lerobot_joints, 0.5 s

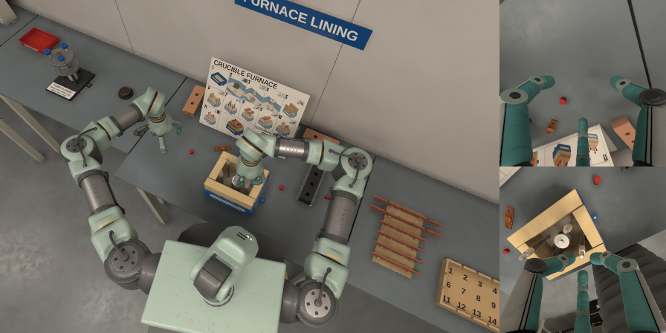R joints 94 15 -88 110 -121 112 43, 412 -4 984, 0 0 -100, -96 -26 0, 27, tips 0 -21 146, 18 11 146, -18 11 147. L joints 85 48 -93 78 -123 99 76, 564 357 881, 1 0 -100, 25 97 0, 94, tips 0 55 147, 48 -28 147, -48 -27 147. Torso joints 359. Base. Camera -28 -37 1953, 45 3 -89, 19 -98 6
{"right_j1.pos": 94.5, "right_j2.pos": 15.5, "right_j3.pos": -88.0, "right_j4.pos": 109.8, "right_j5.pos": -121.4, "right_j6.pos": 111.6, "right_j7.pos": 42.8, "right_grip.pos": 19, "right_thumb_x.pos": 0.0, "right_thumb_y.pos": -21.3, "right_thumb_z.pos": 146.3, "right_index_x.pos": 18.3, "right_index_y.pos": 10.6, "right_index_z.pos": 146.4, "right_middle_x.pos": -18.3, "right_middle_y.pos": 10.8, "right_middle_z.pos": 146.7, "left_j1.pos": 84.6, "left_j2.pos": 48.2, "left_j3.pos": -92.7, "left_j4.pos": 78.2, "left_j5.pos": -122.7, "left_j6.pos": 98.7, "left_j7.pos": 75.6, "left_grip.pos": 66, "left_thumb_x.pos": 0.0, "left_thumb_y.pos": 55.0, "left_thumb_z.pos": 147.0, "left_index_x.pos": 47.8, "left_index_y.pos": -27.8, "left_index_z.pos": 146.7, "left_middle_x.pos": -48.0, "left_middle_y.pos": -27.3, "left_middle_z.pos": 146.8, "t1.pos": 359.3, "forward.pos": 0.0, "left.pos": 0.0, "turn_left.pos": 0.0}

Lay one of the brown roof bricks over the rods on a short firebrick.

{"right_j1.pos": 96.5, "right_j2.pos": 15.3, "right_j3.pos": -87.0, "right_j4.pos": 109.1, "right_j5.pos": -119.6, "right_j6.pos": 112.8, "right_j7.pos": 41.9, "right_grip.pos": 19, "right_thumb_x.pos": 0.0, "right_thumb_y.pos": -21.6, "right_thumb_z.pos": 146.5, "right_index_x.pos": 18.3, "right_index_y.pos": 10.2, "right_index_z.pos": 146.8, "right_middle_x.pos": -18.3, "right_middle_y.pos": 11.0, "right_middle_z.pos": 146.7, "left_j1.pos": 84.6, "left_j2.pos": 48.2, "left_j3.pos": -92.7, "left_j4.pos": 78.2, "left_j5.pos": -122.7, "left_j6.pos": 98.7, "left_j7.pos": 75.6, "left_grip.pos": 67, "left_thumb_x.pos": 0.0, "left_thumb_y.pos": 54.8, "left_thumb_z.pos": 146.9, "left_index_x.pos": 48.3, "left_index_y.pos": -28.0, "left_index_z.pos": 146.4, "left_middle_x.pos": -48.4, "left_middle_y.pos": -27.4, "left_middle_z.pos": 146.8, "t1.pos": 359.2, "forward.pos": 0.0, "left.pos": -0.1, "turn_left.pos": 0.0}
